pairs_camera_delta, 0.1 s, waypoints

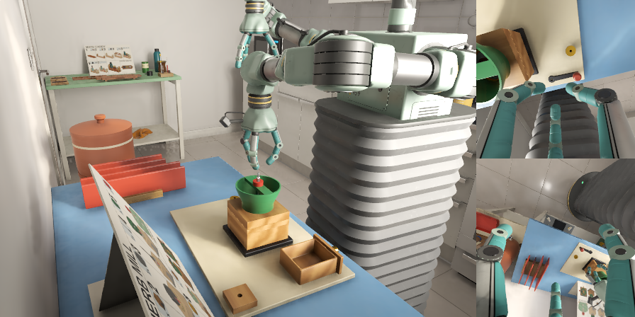R 52 -324 1162, 0 93 38, 36 35 -86, 142, tips 0 -82 147, 71 41 147, -71 41 147. L 55 6 934, 1 93 38, -66 -28 70, 39, tips 0 27 146, 24 -14 146, -24 -14 146. Base. Camera 513, 0 -93 -38

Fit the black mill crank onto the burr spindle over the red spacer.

R: position x=+1 y=+0 z=+0 rotation rx=+0.0 ry=+0.0 rz=+0.1 | L: position x=+4 y=+24 z=+75 rotation rx=-0.1 ry=-31.5 rz=-12.2 grip=-1 thumb thumb_x=+0 thumb_y=-1 thumb_z=+0 index index_x=-1 index_y=+0 index_z=+0 middle middle_x=+0 middle_y=+0 middle_z=+0 | base forward=+0 left=+0 turn_left=+0.0
